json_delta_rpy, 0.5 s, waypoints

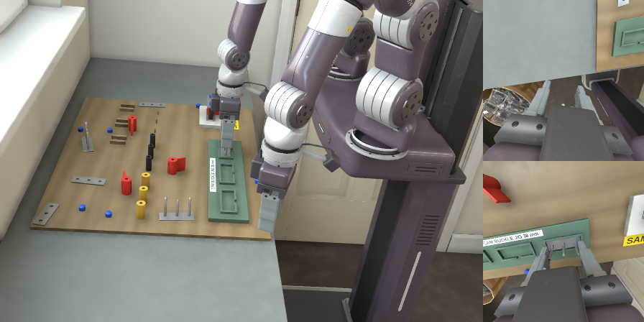R 354 -75 64, -1 0 -100, 1 -100 0, 57. L 291 369 152, 0 0 -100, -34 -94 0, 50. Base. Camera 448 1184 759, -9 -85 -52, -99 5 11

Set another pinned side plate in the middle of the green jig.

{"right": {"position": {"x": 1.3, "y": -0.1, "z": 11.5}, "rotation": {"roll": -0.1, "pitch": 0.2, "yaw": 0.0}, "grip": 0.76}, "left": {"position": {"x": 0.2, "y": 0.1, "z": -0.1}}, "base": {"forward": 0.0, "left": -0.1, "turn_left": 0.0}}
